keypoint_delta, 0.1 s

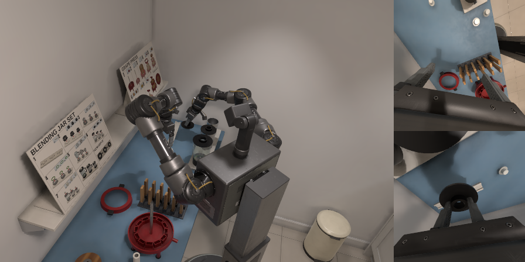R 67 1213 1699, -31 94 15, -44 0 -90, 37. L -65 1023 1272, 0 100 0, 62 0 -78, 110. Base. Camera 1364, 6 60 80, 99 -10 0

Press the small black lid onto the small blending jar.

R562483536506501497504501520 L500500499500500501500499501 B500500500
